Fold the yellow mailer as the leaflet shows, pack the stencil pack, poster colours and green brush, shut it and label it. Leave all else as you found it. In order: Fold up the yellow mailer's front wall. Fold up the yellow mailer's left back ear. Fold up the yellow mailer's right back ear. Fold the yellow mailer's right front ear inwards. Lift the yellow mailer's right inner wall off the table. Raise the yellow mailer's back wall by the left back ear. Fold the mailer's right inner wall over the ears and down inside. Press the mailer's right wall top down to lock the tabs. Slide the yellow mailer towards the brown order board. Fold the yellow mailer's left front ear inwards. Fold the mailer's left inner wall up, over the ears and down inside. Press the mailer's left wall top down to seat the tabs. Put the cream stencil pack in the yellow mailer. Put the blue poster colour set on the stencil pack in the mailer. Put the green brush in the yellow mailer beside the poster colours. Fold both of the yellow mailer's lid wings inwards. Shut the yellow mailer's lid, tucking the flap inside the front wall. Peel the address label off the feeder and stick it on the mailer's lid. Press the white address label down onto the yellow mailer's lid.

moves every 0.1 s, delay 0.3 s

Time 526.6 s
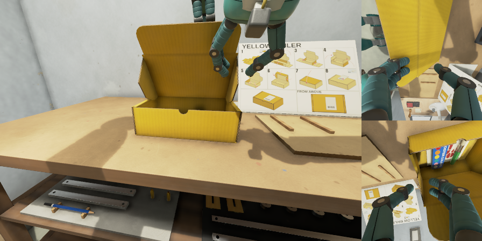C520 R529498324510575565405488529030t500475645i512523647m488523647e596465285 L513479341514599498517500599050t500534645i512467647m488467646e440427306 E510520

hold
hold
R520501497t500496500i500504500m500504500e521487486
R541501494t500487500i500513500m500513500e540483471
R552500493t500480500i500520500m500520500
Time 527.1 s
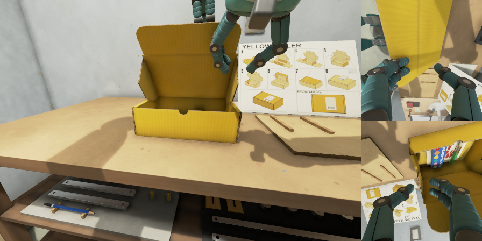C520 R529498324510575565405488529030t500476645i512523647m488523647e596463285 L513479341514599498517500599050t500534645i512467647m488467646e440427306 E510520

R552503493498501502500t500475500i500525500m500525500
R544505499492505511500t500474500i500527500m500527500e541506456
R533507506486509521500t500472500i500525500m500525500e532506460
R521508512482512528500t500481500i500521499m500521499
R510508515480514531500
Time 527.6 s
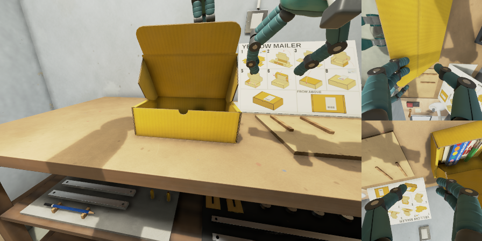C520 R551499320509577563406486531077t500452646i512546647m488546647e620460264 L513479341514599498517500599050t500534645i512467647m488467646e439427306 E510520

R505509515480514532500t500495499
R504510515480514533500
R504510515479514533500t500499500
R503511515479514533500
R499512516480514533500
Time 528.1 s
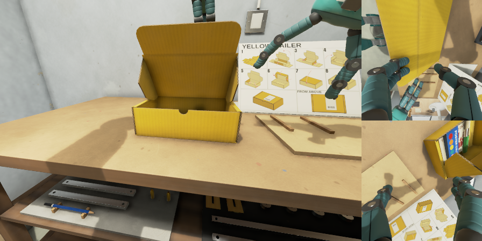C520 R559504326473590535434456561126t500428646i512571647m488571647e627465254 L513479341514599498517500599050t500534645i512467647m488467646e440427306 E510520

R494513516480514532500
R488513517480514532500
R482513517480514533500
R478514517480514533500e486537507
R477514517480514532500
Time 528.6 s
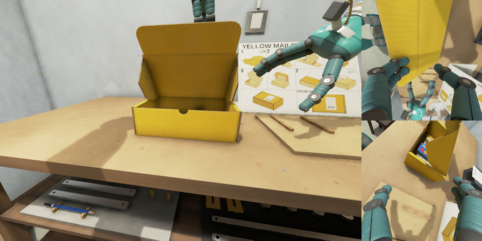C520 R557510335428567517484460590126t500427646i512571646m488571647e624481257 L513479341514599498517500599050t500534645i512467647m488467646e440427306 E510520

R479512515482512528500
R482510512486510523500
R490505507492506513500
hold
R500499500500501501500
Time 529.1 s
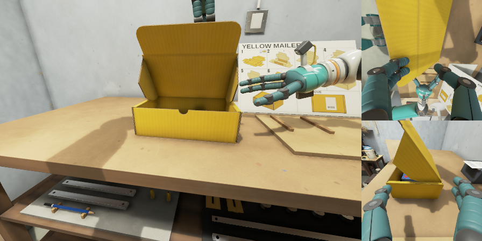C520 R546516344405524522522498598126t500427646i512571646m488571647e616501259 L513479341514599498517500599050t500534645i512467647m488467646e440427306 E510520

hold
hold
R488502503
R477505505
R474505505
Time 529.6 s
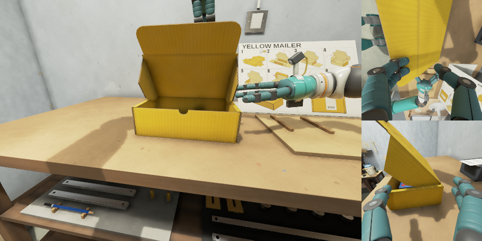C520 R544516345405517525526504597126t500427646i512571646m488571647e615503259 L513479341514599498517500599050t500534645i512467647m488467646e440427306 E510520

R478505504 L499501498
R485507502 L498507491
R492508501 L497514484502501500500
R497506501 L496517480503501499500
L496517480504500499500
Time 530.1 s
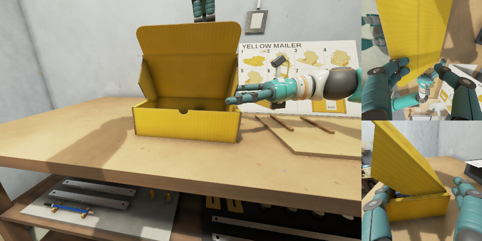C520 R533519348405517525526504597126t500427646i512571646m488571647e610506263 L513480340514599498517500599050t500534645i512467646m488467646e438427306 E510520

L496518480510500499500e482493494
Rt500501500 L496520481518500498500i500495501e481487490
L496524484524500496500i500493502e483486489
L496528488528500495500i500491503e491490492
Rt500502501 L498528496526501495500i500488503
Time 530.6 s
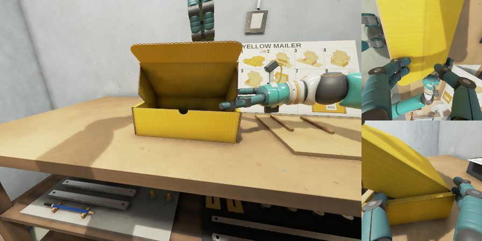C520 R532521348405517525526504597126t500426645i512571646m488571647e609507263 L511488330516598512517486598047t500534645i512472645m488468646e429424303 E510520

L501525505522501496500i500488503
L503521512515500497500
L503517514509500498500
L501511510505500499500t500495499i500504499m500503500
Lt500489498i500511498m500507499
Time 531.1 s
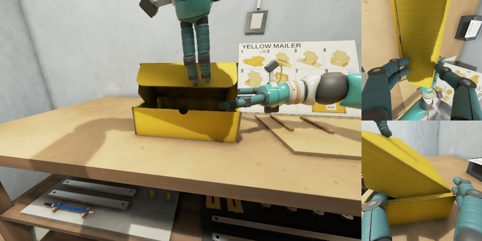C520 R532521348405517525526504597126t500427645i512571646m488571647e609506263 L511500329523582553515443581054t500537646i512464647m488467646e429423303 E510520

Lt500483497i500516497m500511498
Lt500482496i500514497m500511498
Lt500484497i500511498m500508499
Rt500502500 Lt500487498i500509498m500506499
Lt500490499i500507499m500504500
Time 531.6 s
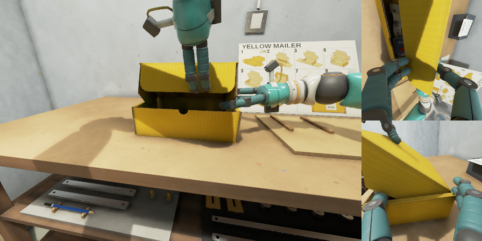C520 R532521348405517525526504597126t500427645i512571646m488571647e609506263 L511503332525578558514438577051t500536645i512466647m488470646e429425304 E510520

R503497500500496500500 Lt500491499i500506499m500503500
R506495499500491500500 Lt500492499m500502500
R508496500500487499500 Lt500492499i500505499
R508497501500483499500t500500501 Lt500493499m500501500
R508499502500481500500
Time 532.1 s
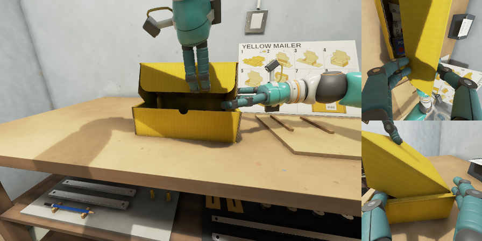C520 R533520347403517519520503598126t500428645i512571646m488571647e608505265 L511503332525577558514438577051t500536645i512466647m488470646e429425304 E510520

R507500502499483500500 L500504502m500502500
R504500500499489499500 L500511500497499501500t500492499i500507499m500503500
L500519499494499502500t500491499m500504499
Rt500499499 L500521501488500503500i500508498m500505499
L500519503482500504500t500490499i500511498m500507499
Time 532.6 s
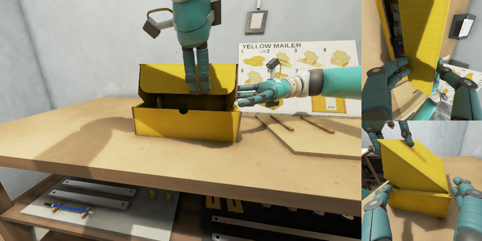C520 R537519347402517491491504600126t500428646i512571646m488571647e594499279 L511505331525579557514439578052t500536645i512465647m488469646e430426304 E510520

L500515504480499504500t500494499i500508498
L500511502481499503500t500501500i500501500m500499500e503507504
L500506501488500502500t500498501i500504500m500504500
Li500503500m500503500
Lt500498500i500502500m500502500
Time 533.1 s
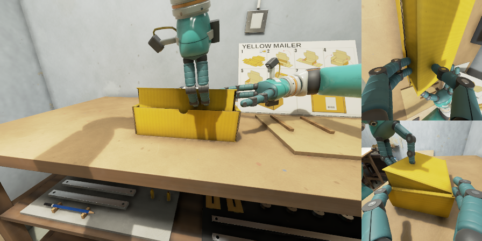C520 R537519347402518490491504600126t500427645i512571646m488572647e594498279 L511513330519593531516466593039t500528644i512471646m488473646e431430307 E510520

Lt500499500i500500501m500499500
Lt500499500i500499500
Lt500501500
R502499500t500505500i500495500m500496500 L500502501499500500500
R509491499t500513500i500488500m500488500 L497504502493500501500
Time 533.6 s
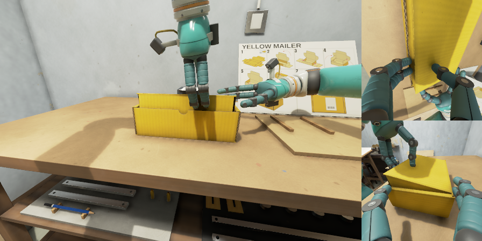C520 R537519347402518490491504600126t500427645i512571646m488572647e594498279 L511514330519594528516469594039t500529645i512472647m488473646e431431307 E510520

R518482499501501499500t500512500i500488500m500499500 L495506503486499502500t500505501i500496501m500494501
R524477502504504495500t500509500i500489500m500503500 L496508502484499503500t500505501i500495501
R526476508508509489500t500506500i500488500 L497509501483500503500t500505501i500496500
R526476513512513483500t500505500i500488500 L499508501483500503500t500504501m500498500
R524477517515515480500t500505500i500488500e534471482 L500508501484500503500
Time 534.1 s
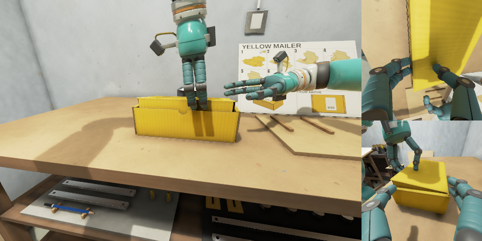C520 R544513347402521494494501600106t500440645i512558647m488569646e600495277 L510516330516598512516485597047t500533645i512469647m488469647e431435308 E510520

R520480516514514481500t500505500i500488500 L500505501490500502500e508508503
R516485513511512485500t500505500i500488500 Lt500501500
R510491508507507492500t500505500i500488500
Rt500505500i500488500
Rt500505500i500488500 Lt500500501
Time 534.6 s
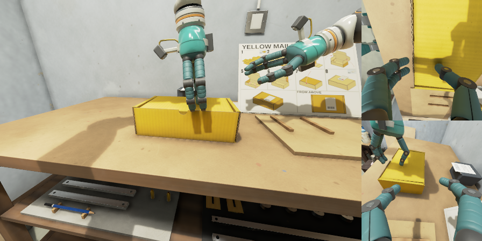C520 R556502355417550525515476596090t500448646i512540647m488571646e615482268 L509517330513599493517505598051t500536645i512467646m488467647e434440311 E510520

R500500501t500505500i500494500
Rt500506500i500495500 Lt500500501
Rt500506500i500496500 Lt500500501
Rt500506500
Rt500506500 Lt500499501
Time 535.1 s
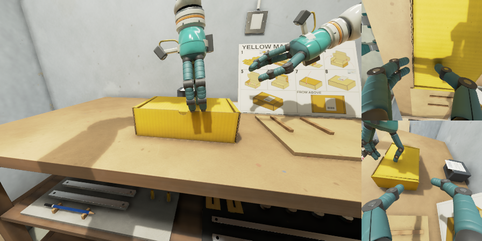C520 R557502356418551528516474595076t500456646i512526647m488571646e616481268 L509517330513599493516505599051t500535645i512467646m488467647e434440311 E510520

Rt500511500
Rt500511500
Rt500512500
Rt500502499i500497499m500494501
Rt500505498i500494498m500488502 Lt500499501
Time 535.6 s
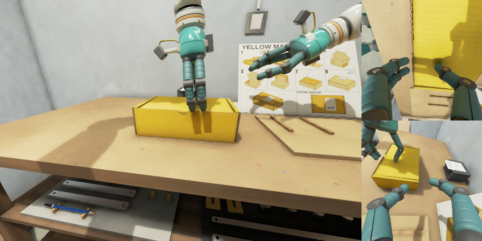C520 R557501356418551527516474595061t500469646i512523647m488571646e616481268 L509517331513599493516505599051t500535645i512467646m488467647e434440311 E510520

Rt500503500i500501500m500492500
Rm500490499
Ri500503501m500491499
Rm500489499
Rm500488500
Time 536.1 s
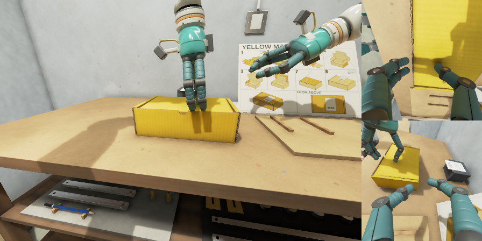C520 R557501356418551527516474595047t500476645i512521646m488560647e616481268 L509517331513599493516505599050t500535646i512467646m488467647e434440311 E510520

Rm500488500 Lt500499500
Rm500487500
Rm500488500
Rm500488500
Rm500488500
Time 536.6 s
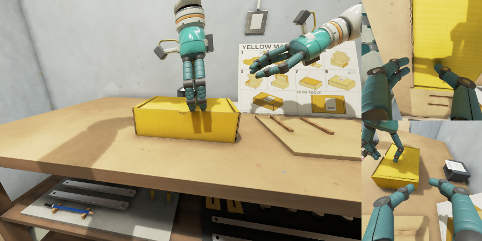C520 R557501356418551527516474595039t500476645i512522646m488542646e616481268 L509517331513599493516505599050t500534646i512467646m488467647e434440311 E510520

Rm500488500
R498500503501502497500t500505499i500497500m500499500 L498501499t500493500i500506500m500507500
R491500510506505492500t500499500i500501500m500496500 L494486500t500488500i500512500m500512500
R484500516510508488500t500499500i500501500m500497500 L486473503499500500500t500488500i500512500m500513500
R479499519512511486500m500496500 L471471509501498498500t500488500i500512500m500513500
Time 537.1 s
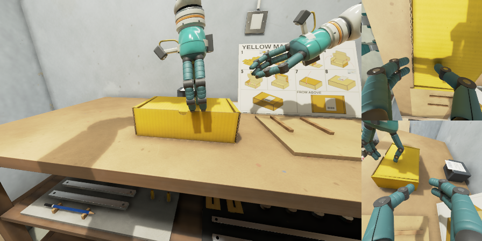C520 R557501356420552529517473595029t500477645i512522646m488526647e616480268 L509517330513599492517505598048t500534646i512468646m488468647e433440311 E510520

R477500521514512484500 L457479513503495496500t500488500i500512500m500512500e458490487
R473502523514512483500 L449489516504494496500t500495500i500510500m500506500e451494483
R470503523514512484500 L447495517504494496500t500494500i500505500m500505500e452500482
R466503524515512484500 L447497518504494496500t500497499i500501499m500503499e453504480
R464505524514511484500 L447498518504494496500t500493497i500503498m500506497e456505478
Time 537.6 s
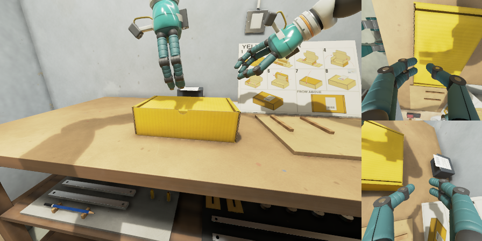C520 R546502368444562555523448582029t500477645i512523647m488523647e613473272 L491505336518598497511501599012t500515646i512486647m488486647e415435305 E510520

R462507523513511485500 L447498517504494496500t500499500i500501500m500501500e459506476
R461508522512511486500 L448497517504494495500e463506475
R461510522511510487500 L449498517504494496500e467507475
R463507522511510488500 L452497516504494496500e473506477
R466509520511510488500 L458498513504495497500
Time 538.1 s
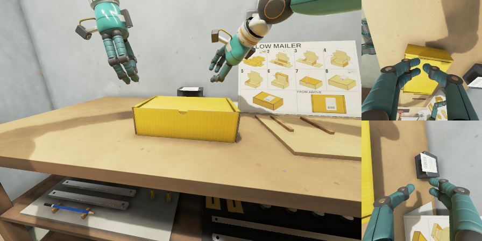C520 R527505382475557578519423562029t500477645i512523647m488523647e595471285 L462503346526596507499493600005t500511645i512489646m488490646e392438292 E510520

R469508517510509489500 L469498510503496498500
R474507515508507491500 L485499506
R482506511506505493500 L497500501
R492504505503503496500
R498501501 L500500500
